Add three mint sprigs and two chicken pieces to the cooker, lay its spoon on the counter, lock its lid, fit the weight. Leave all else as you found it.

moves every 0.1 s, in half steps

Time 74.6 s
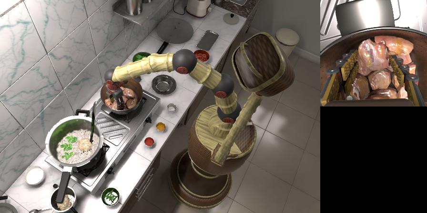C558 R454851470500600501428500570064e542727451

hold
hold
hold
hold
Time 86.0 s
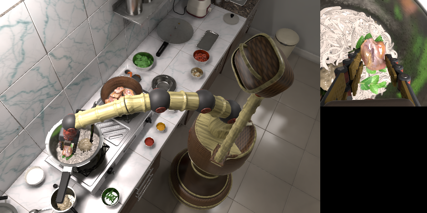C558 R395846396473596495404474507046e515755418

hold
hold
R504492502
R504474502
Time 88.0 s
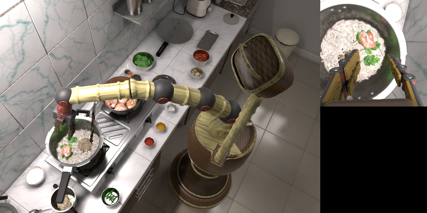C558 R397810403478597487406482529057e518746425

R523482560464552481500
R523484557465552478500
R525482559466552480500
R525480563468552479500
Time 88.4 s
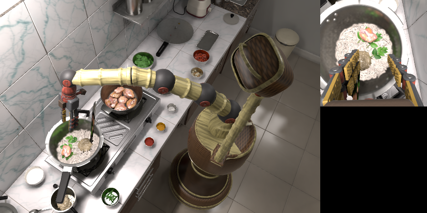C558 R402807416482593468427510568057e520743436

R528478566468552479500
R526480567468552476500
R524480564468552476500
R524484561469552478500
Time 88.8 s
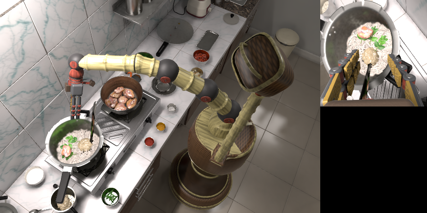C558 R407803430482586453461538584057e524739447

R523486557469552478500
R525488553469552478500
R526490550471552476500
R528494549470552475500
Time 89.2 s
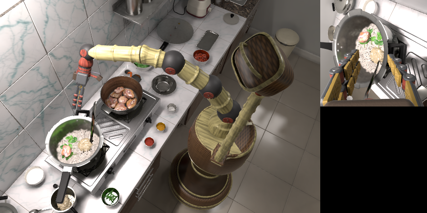C558 R412802441475578443502559580057e530734455

R532504548468550476500
R536514548468550476500
R543522543470550475500
R545526539470552475500
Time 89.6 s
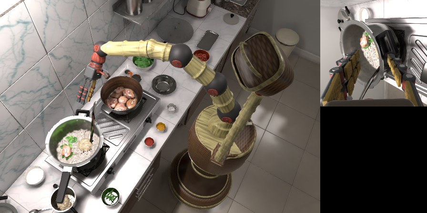C558 R419806450465569437541572556057e538728460

R544528535470550475500
R543528533467550474500
R539528534467550474500
R539528534467548474500
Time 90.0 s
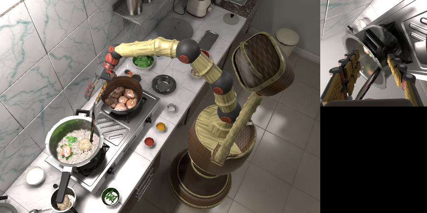C558 R427813457453561436568571517057e546724463

R542528534467548474500
R546530536467550474500
R551532540468550476500
R552536542467548477500
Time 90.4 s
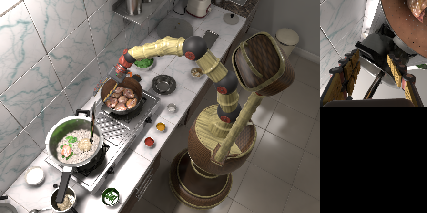C558 R437820465440555441578557474057e553721465

R544532538465548478500
R535526532464548477500
R533522528464548477500
R534522527463548479500
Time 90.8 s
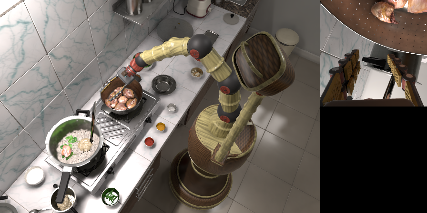C558 R444826471429550450569532434057e559719467

R538524529463550479500
R539526531463548479500
R534522530470542482500
R526518523477532485500
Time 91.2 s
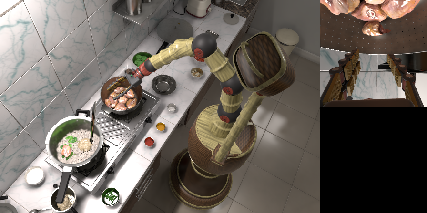C558 R451832477422550463545505411057e563718466

R515508511487518492500
hold
R503496500
R503496500500500500500
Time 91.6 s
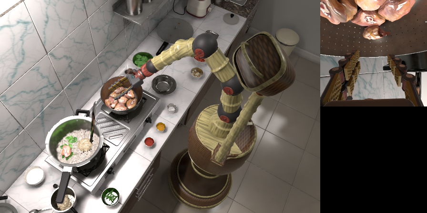C558 R452833478421550465540500409057e564718466

hold
hold
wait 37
R493520497
R484546492500502500500
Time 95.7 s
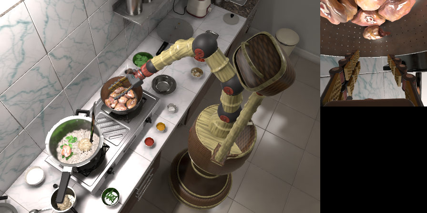C558 R452833478421550465540500408057e563718467

R477560489
R477554489500502500500
R481540491
R485524493
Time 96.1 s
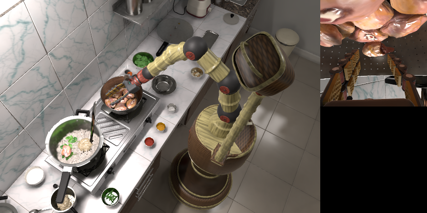C558 R446846476421550466539500408057e554726469

R485514493
R485512493
R491508494
hold
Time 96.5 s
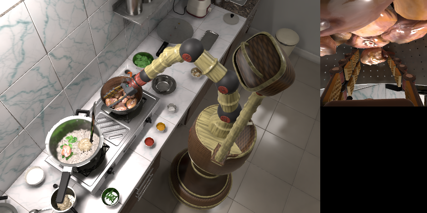C558 R443849474421550466539500408057e551729469

hold
R504496502500502500462
R503496500
hold
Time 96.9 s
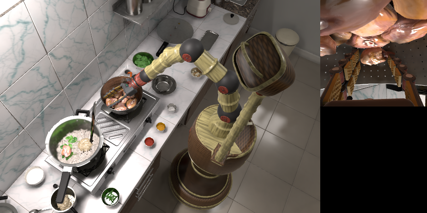C558 R443849474420550467539500408057e551728469

hold
hold
hold
hold
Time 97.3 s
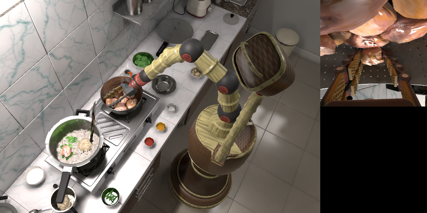C558 R443849474420550467539500408045e551728469

hold
hold
hold
hold
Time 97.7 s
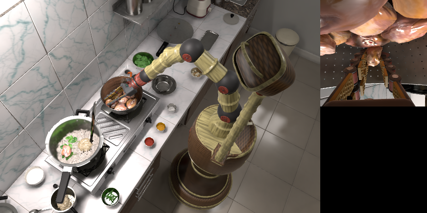C558 R443849474420550467539500408023e551728469

hold
R503496500
R504482502501500502495
R504468502
R507460503
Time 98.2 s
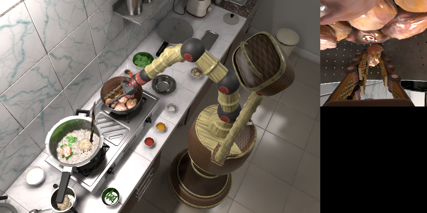C558 R443846475420550467538500408023e553727468

R508456501
R510442503
R511430505
R515420507
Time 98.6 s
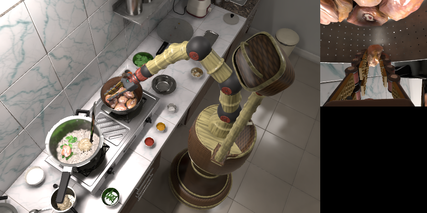C558 R444835475420550467538501408022e559720465

R515420507
R512426506
R511440505
R505462504
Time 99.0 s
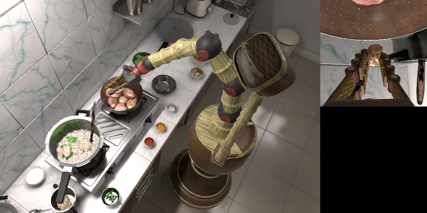C558 R447821476420550467538501408021e568713461

hold
hold
R503498500498500501507
hold
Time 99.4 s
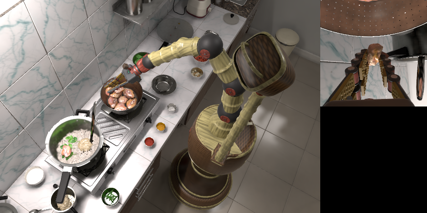C558 R447819476420550467539500408021e568713461

hold
hold
hold
hold
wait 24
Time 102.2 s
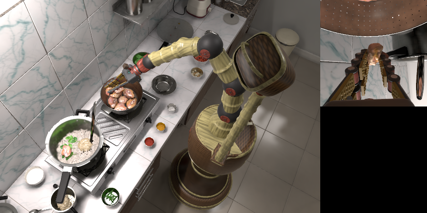C558 R447819476420550467539500408021e568713461

hold
hold
hold
hold
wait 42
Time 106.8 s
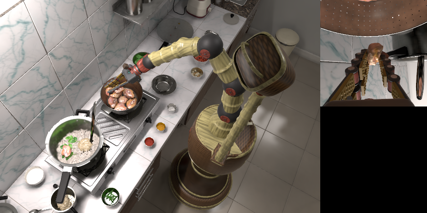C558 R447819476420550467539500408021e568713461

hold
hold
R475486486508494497500
R446478469516486491500
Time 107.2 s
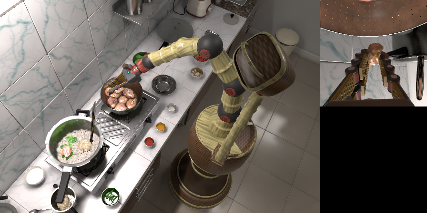C558 R445819475421551466540501408021e567713461

R427474459521482488500
R423474457522482489500
R424472456523482491500
R430470457523482491500
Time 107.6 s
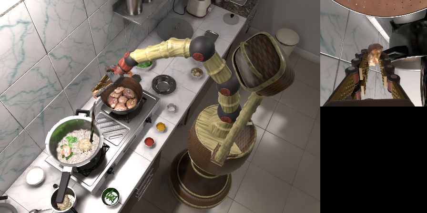C558 R430815467430562465551510415021e558713457

R435472453523482491500
R436474452523482491500
R441478451522482489500
R445480451522480489500
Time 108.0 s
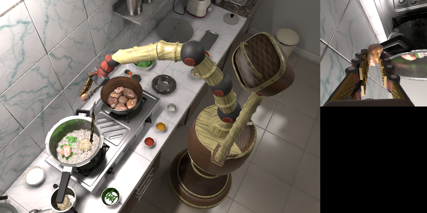C558 R414810456442575468565519426021e548717453

R451482449523480491500
R456482448523480491500
R462484446523482491500
R464486442523482491500
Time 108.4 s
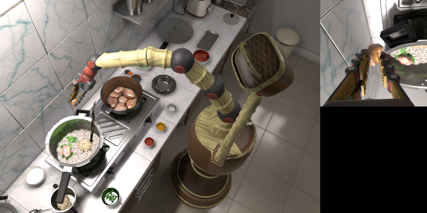C558 R403807445453584474577524441021e537724448

R467488433522480489500
R467488423524480488500
R475492417524482488500
R485496413523482491500
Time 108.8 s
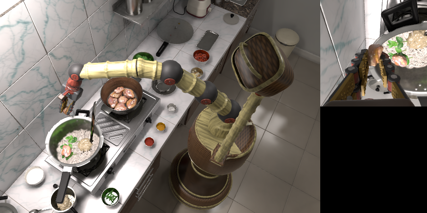C558 R395806430464592483586525456021e526734438

R496500412523480491500
R505502413522480489500
R512504420520482491500
R515506435516486491500
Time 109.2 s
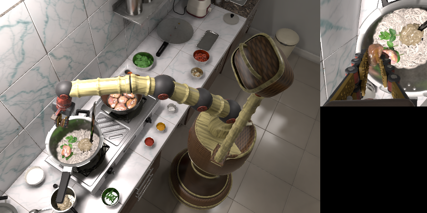C558 R394807411473596494593524473021e518744426

R512502462509492496500
hold
hold
R506496505
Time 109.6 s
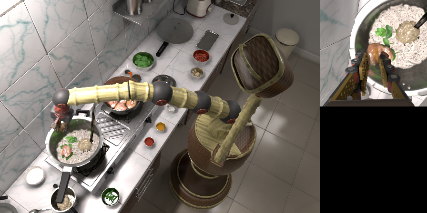C558 R395807406476597498595523477021e517747423

hold
hold
R506498498
R506498498
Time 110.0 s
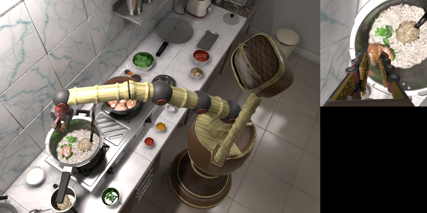C558 R395808406476597497595523477021e517747423

hold
hold
R507496503
hold
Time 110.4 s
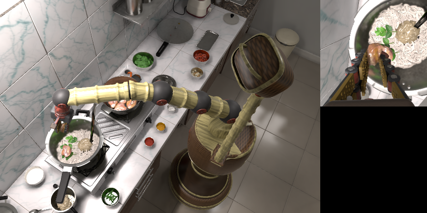C558 R395808406476597497595523477021e517747423

hold
hold
hold
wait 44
R506502501
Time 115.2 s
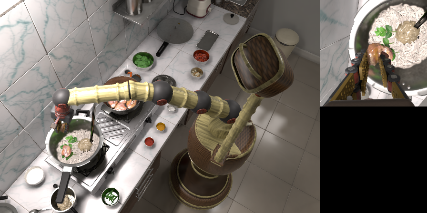C558 R395808406476597497595523477021e517747423

R506532501
R506566501
R504594502500500500500
R504600502
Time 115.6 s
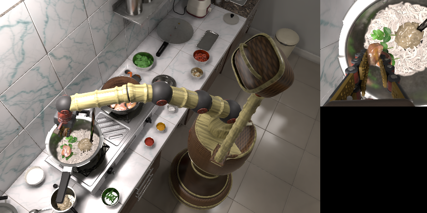C558 R395823406476597497595523477021e517747423

R505588504
R507568503
R507550503
R506540501
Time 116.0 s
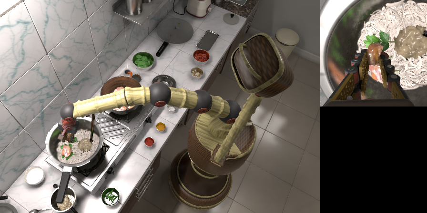C558 R395837406476597497595523477021e516750423

R503528500
R503520500500500500510
R504506502500500500508
R506498501
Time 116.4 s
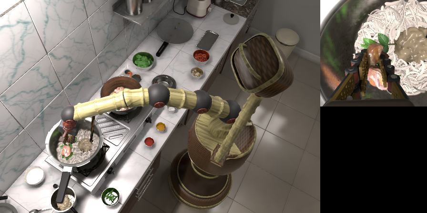C558 R395843406476597497595523477021e514752423

hold
hold
hold
R504496502500500500520
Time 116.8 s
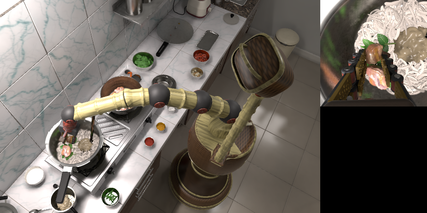C558 R395842406476597497595523477029e514752423

hold
hold
hold
hold
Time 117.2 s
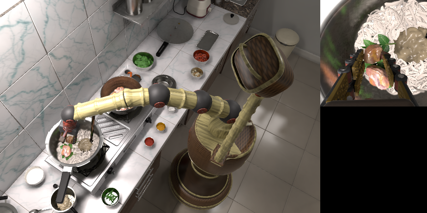C558 R395842407476597497595523477042e514752423

hold
hold
hold
R504492499
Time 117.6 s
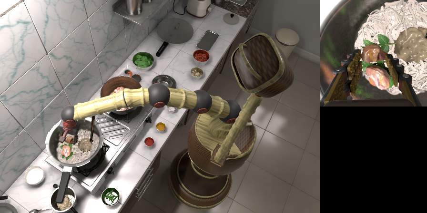C558 R395842406476597497595522477049e514752423

R504476499
R504458502
R504438502
R504426502
